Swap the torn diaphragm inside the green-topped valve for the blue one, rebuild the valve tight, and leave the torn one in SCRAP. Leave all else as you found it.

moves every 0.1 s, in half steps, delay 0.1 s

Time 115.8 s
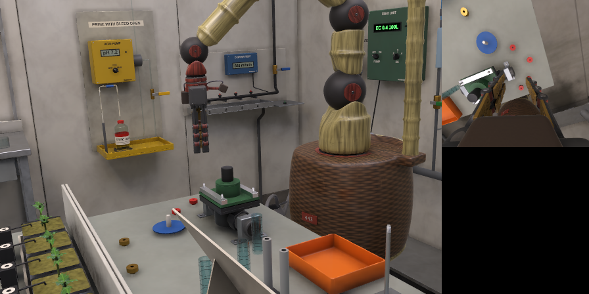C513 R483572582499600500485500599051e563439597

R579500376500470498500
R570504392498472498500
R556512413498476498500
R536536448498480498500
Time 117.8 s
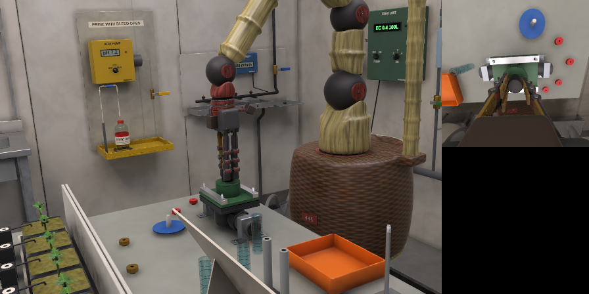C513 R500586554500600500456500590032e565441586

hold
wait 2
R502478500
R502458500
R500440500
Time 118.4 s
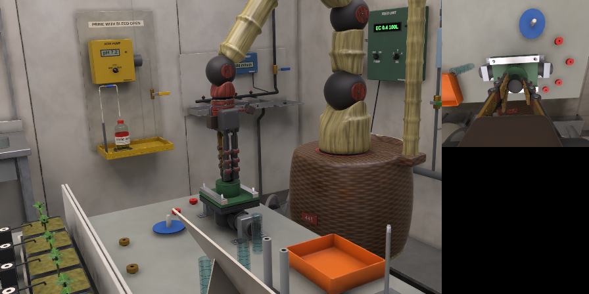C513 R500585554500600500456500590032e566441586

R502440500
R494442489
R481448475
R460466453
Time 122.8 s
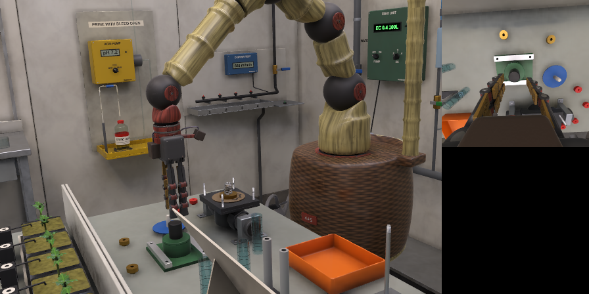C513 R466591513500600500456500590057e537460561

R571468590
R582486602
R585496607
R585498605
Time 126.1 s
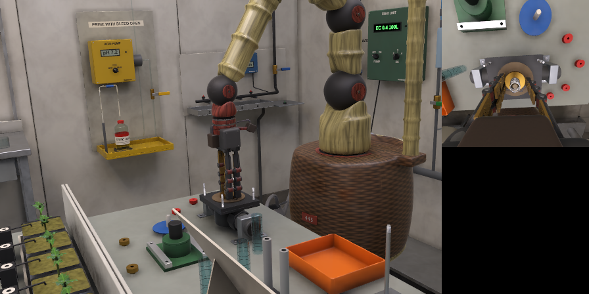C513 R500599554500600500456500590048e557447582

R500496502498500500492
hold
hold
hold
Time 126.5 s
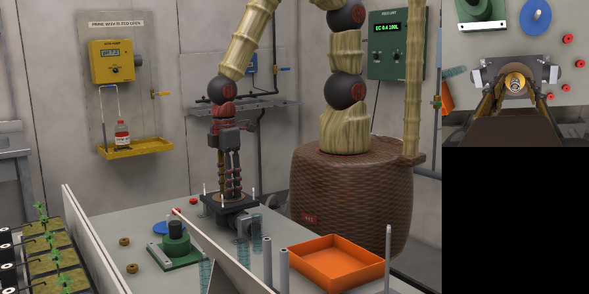C513 R500599554500600500456500590047e557447582

hold
hold
R502480500
R502462500
R500448502
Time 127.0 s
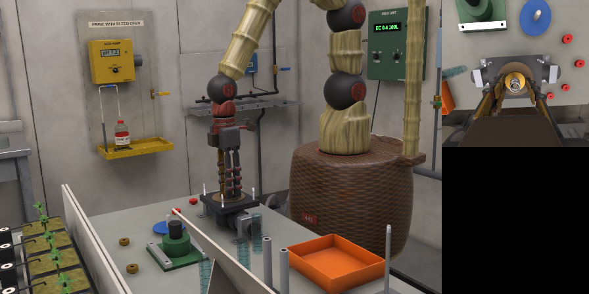C513 R500597554500600500457500590047e558446582

R505448503
R513446495
R532450485
R562466473
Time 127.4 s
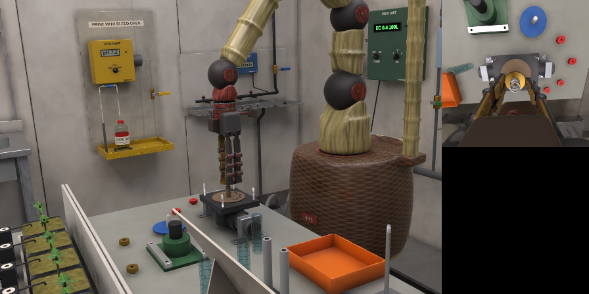C513 R501588554500600499457500590047e565442586

R588484462
R603496455500500500500
R607498452
R605506454500500498500
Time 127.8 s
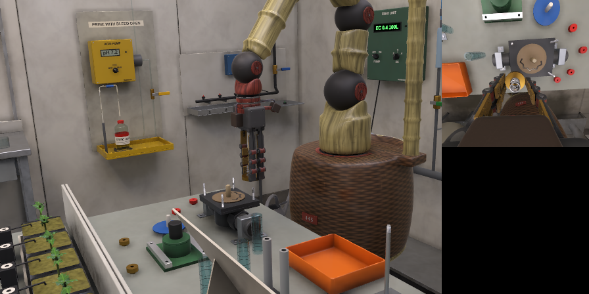C513 R519584545499600500457499590047e576439587

R598520458
R573554469
R544588483
R517610494
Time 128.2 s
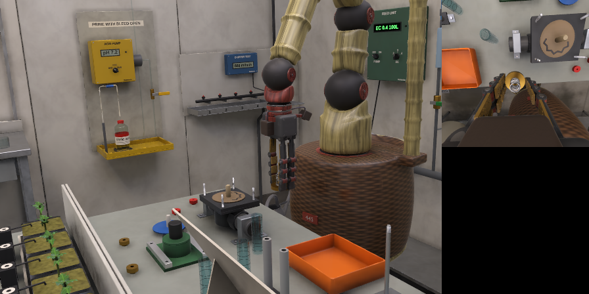C513 R536591536499600501457499590047e581439585

R504614501
R501600504
R503582505
R501558504
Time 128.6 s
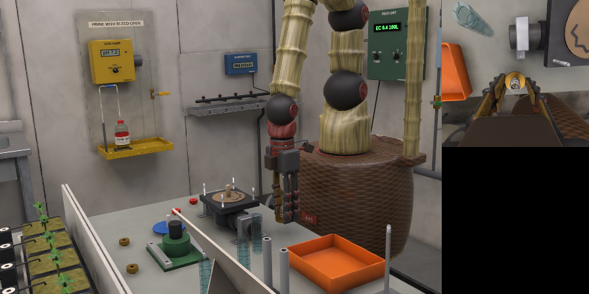C513 R537613536501600501457500590047e569449571

R501540504498500500517
R501518504
R500504502
hold
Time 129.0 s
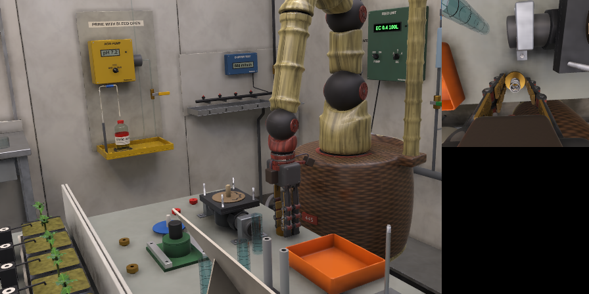C513 R537621536500600500457500590047e563454565

hold
hold
hold
hold
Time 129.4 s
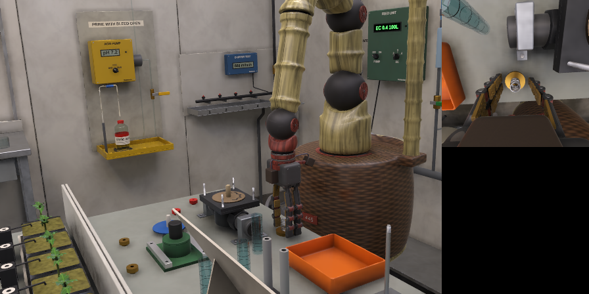C513 R537621536500600500457500590064e563454565

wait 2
R501478504
R501458504
R498444502
R500440502500500500487
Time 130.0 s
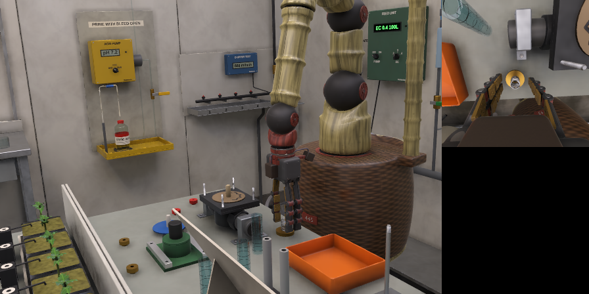C513 R537617536500600500457500590064e565452567

R500424502
R498404500500500500469
R491388506
R480384510502500500469
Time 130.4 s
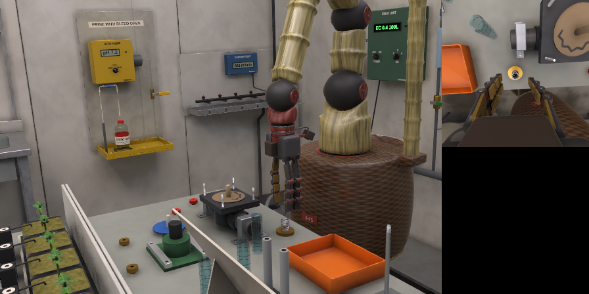C513 R537600536500600499457500590060e574444577

R448412527
R412448540
R382480554
R371494559
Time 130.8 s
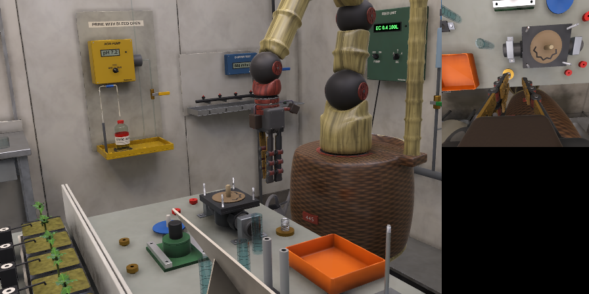C513 R525584542500600500456500590032e580438587

R381498557
R404500550500500502500
R436508535
R466518521
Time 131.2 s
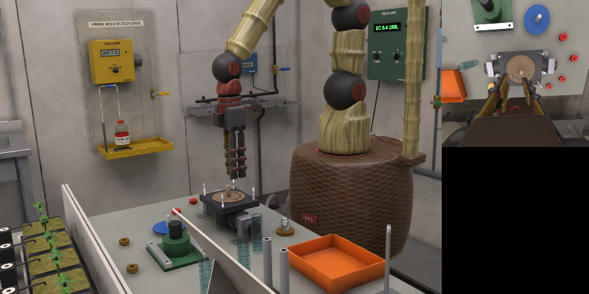C513 R503584552501600499457501590032e569440586

R486516509
hold
hold
hold
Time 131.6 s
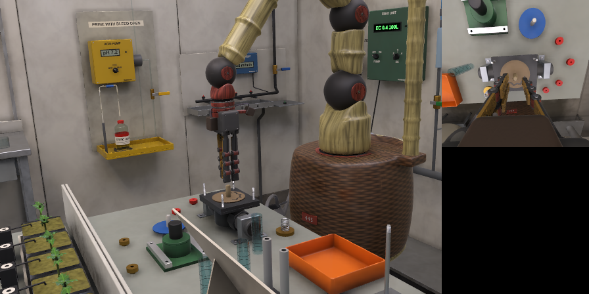C513 R500587554500600500457500590032e564442586

hold
hold
hold
R502522500
R502544502
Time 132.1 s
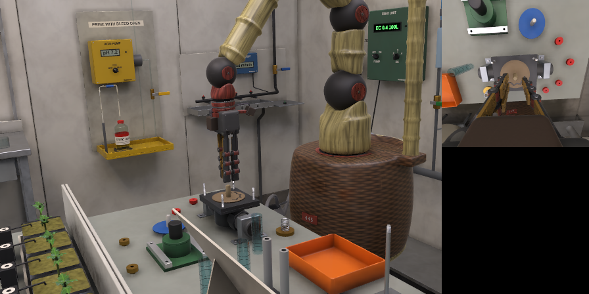C513 R500587554500600500457500590032e565442586

R502554502
R500540502
R502520502
hold
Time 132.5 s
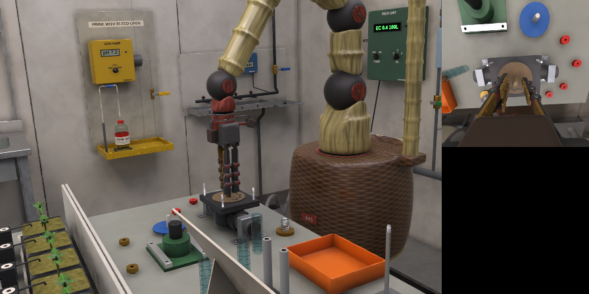C513 R500596553500600500457500590032e559445583

hold
R502498502500500500476
R500498502
hold
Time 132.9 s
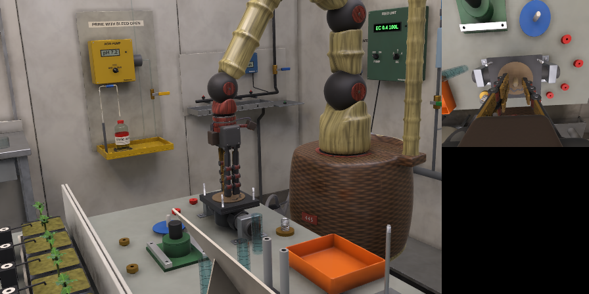C513 R500597554500600500457500590032e558446582

hold
hold
hold
hold
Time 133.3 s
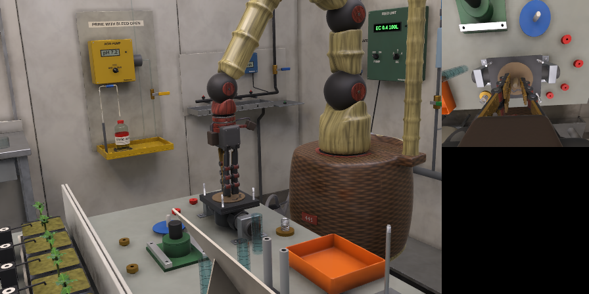C513 R500597554500600500457500590019e558446582

hold
hold
R502498502500500500495
hold
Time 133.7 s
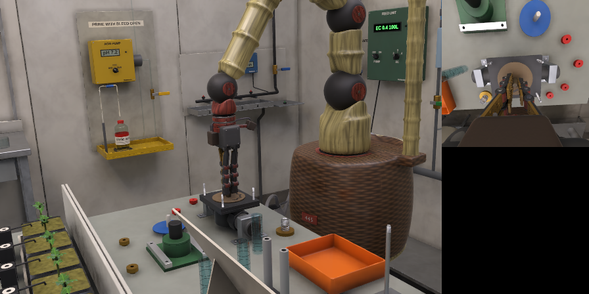C513 R500597554500600500457500590011e558446582

hold
hold
hold
hold
hold
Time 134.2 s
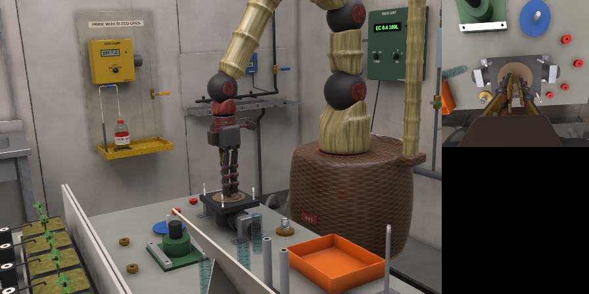C513 R500597554500600500457500590011e558446582

R500486502
R500470502
R504442497
R512422489
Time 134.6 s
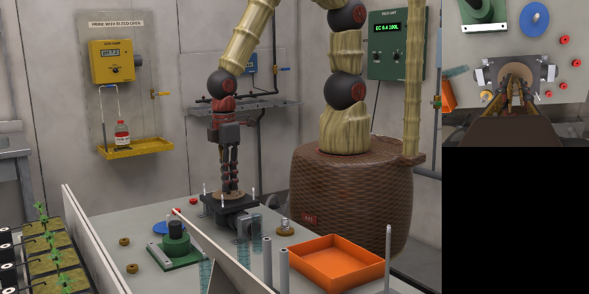C513 R500594554500600500457500590011e560445583

R529422463
R550442437
R570470412
R580488400
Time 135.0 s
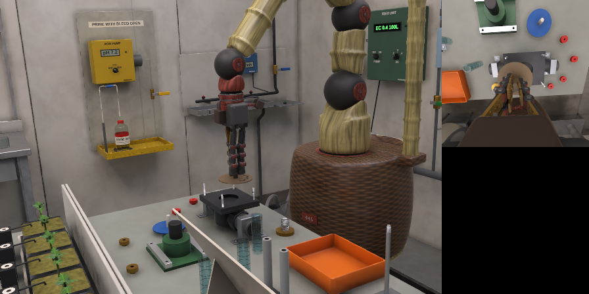C513 R507581545499600501457499590011e570440585

R585498395
R587498395
R587498397
R587498397
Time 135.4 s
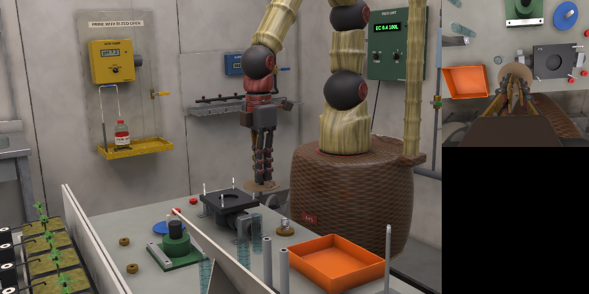C513 R521580526499600501457499590011e575439580

R585498395
R585498395
R585498395498500498500
R584502399
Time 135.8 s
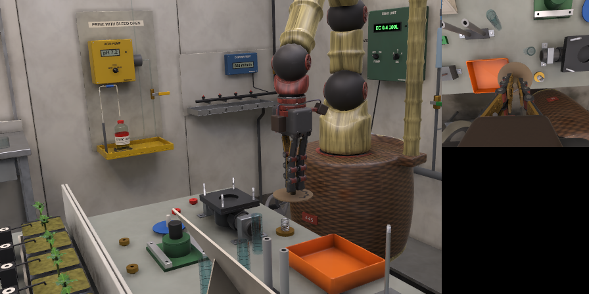C513 R540580502499600501457499590011e578441571

R576524409
R563552426
R538580454
R516590480
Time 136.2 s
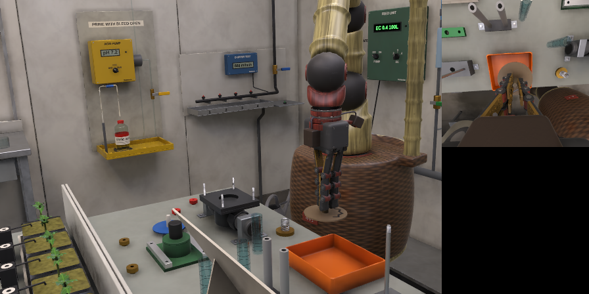C513 R554587484500600501457499590011e580445558

R504578499
R501550504
R501522504
hold
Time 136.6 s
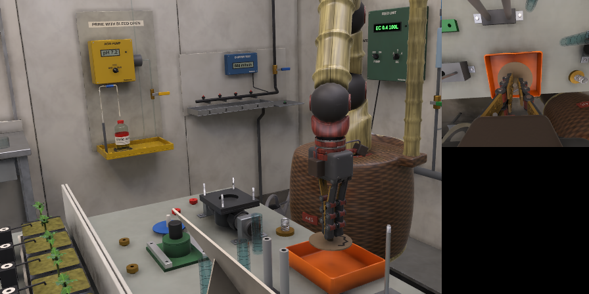C513 R555601482500600500457500590011e578452548

R500498502
R500498502
hold
R500510502
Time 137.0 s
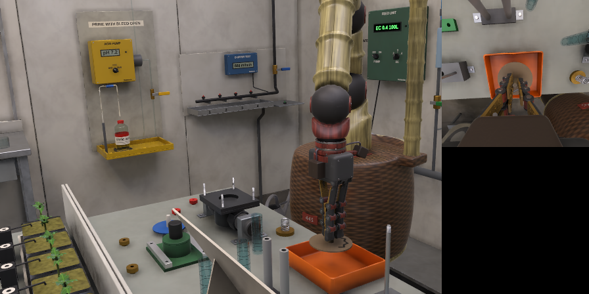C513 R555602482500600500457500590011e578453547

R501532504
R503550505
R503552505
R500542502
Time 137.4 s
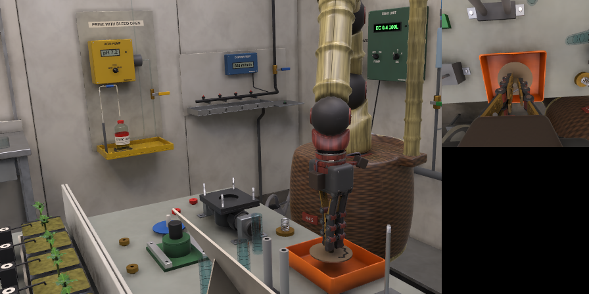C513 R556609482500600500457500590011e577456544

R501532504
R501518504498500500519
R501506504
hold
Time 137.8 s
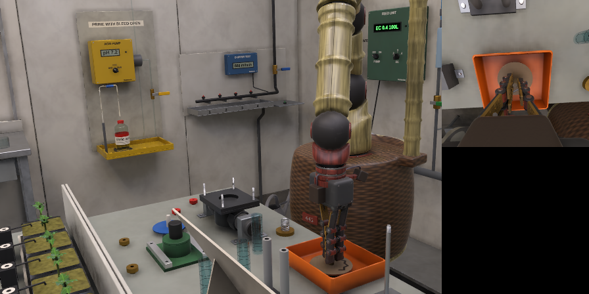C513 R556615483500600500457500590011e575460540

hold
hold
hold
hold
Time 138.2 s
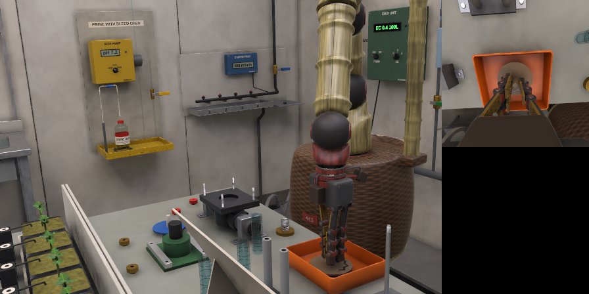C513 R556616483500600500457500590021e575460540

hold
hold
hold
R500484502
R500470502
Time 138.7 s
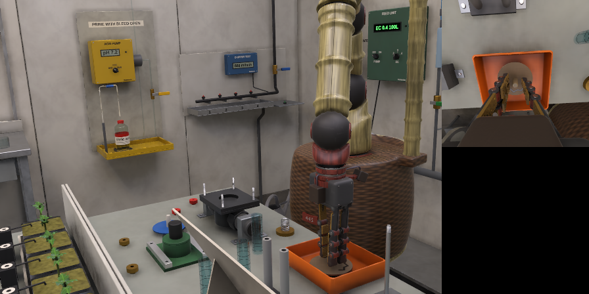C513 R556615483500600500457500590030e575460540

R500458502
R501454504
R500430502
R497406505502500500503
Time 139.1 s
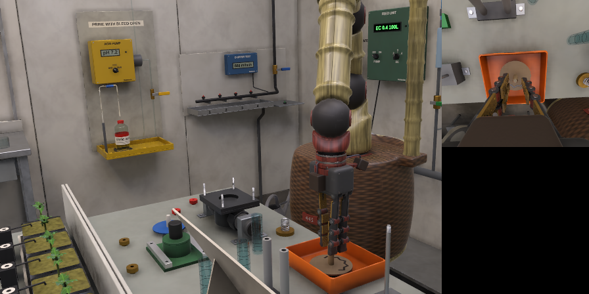C513 R556608483500600499457500590030e577456544

R484390511
R466396525
R434428546
R405464566500500500503
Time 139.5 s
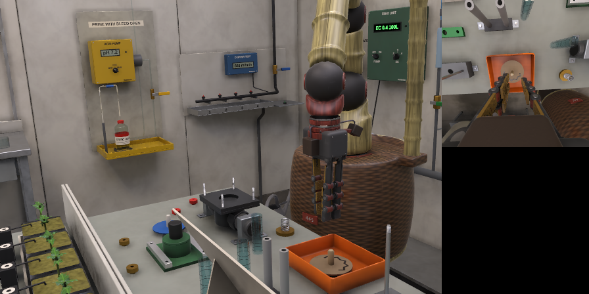C513 R553590485500600500457500590030e579447555

R384490581
R376496584
R375498588
R375498588
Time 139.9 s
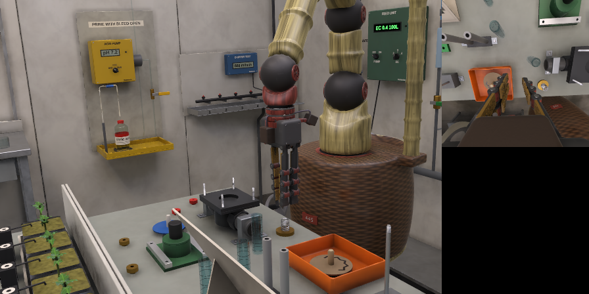C513 R529585501501600499456501590033e573444564

R375498588
R373498589
R373498589
R373498589
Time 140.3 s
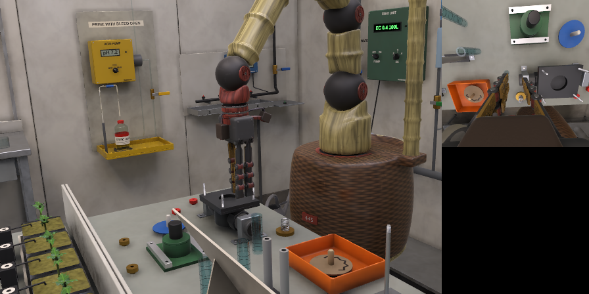C513 R504585518501600499456501590033e563445570

R373500589
R373498589
R373498589
R377502586
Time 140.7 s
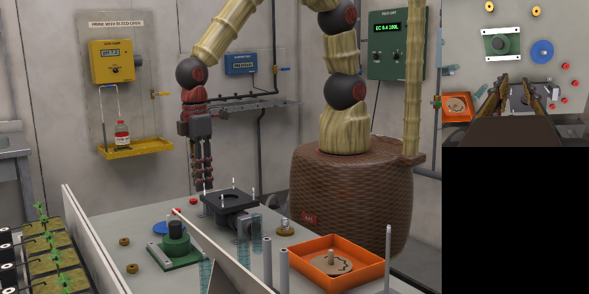C513 R479585536501600499456501590033e551448574

R388518580
R406536568
R442568544
R474592522
